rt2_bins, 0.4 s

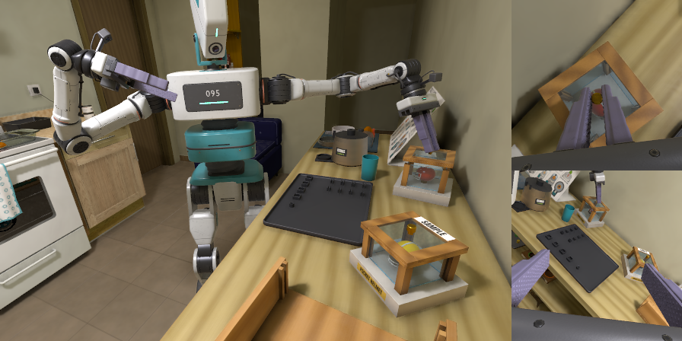R 372 -87 371, 0 92 -39, 94 14 33, 128. L 330 686 151, 44 21 -87, 42 -91 0, 15. Base. Camera 1119 136 446, -92 0 -39, 2 100 -6

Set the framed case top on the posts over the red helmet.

0 128 128 128 128 128 128 0 128 127 119 128 128 128 255 128 128 128
